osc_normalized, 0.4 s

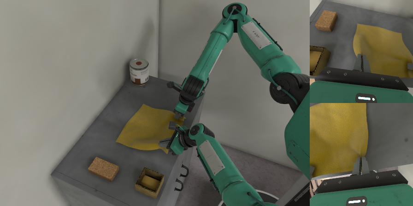R 376 -497 966, 17 -17 -97, -73 -69 0, 4. L 503 -376 967, 50 -52 -69, -72 -69 0, 4. Camera 740 138 1794, -25 -65 -72, -93 36 1

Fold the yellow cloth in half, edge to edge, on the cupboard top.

[-0.068, 0.170, 0.513, 0.043, 0.049, 0.001, 1.00, -0.066, 0.176, 0.509, -0.033, -0.029, -0.002, 0.89]
